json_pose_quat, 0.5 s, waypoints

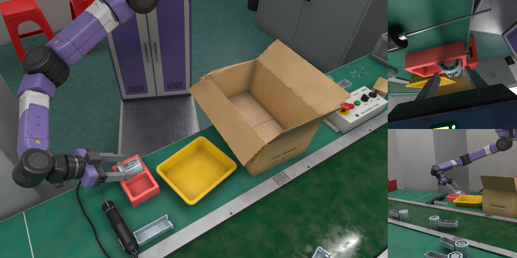R 773 -89 69, -34 71 -62, -90 -44 -1, 66. Camera 1284 59 802, -65 9 -75, 13 99 0
{"arm": {"position": [0.773, -0.089, 0.069], "rotation": [0.234, -0.763, 0.476, 0.370], "gripper": 0.066}}

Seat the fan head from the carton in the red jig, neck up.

{"arm": {"position": [0.765, -0.072, 0.101], "rotation": [0.226, -0.768, 0.479, 0.360]}}
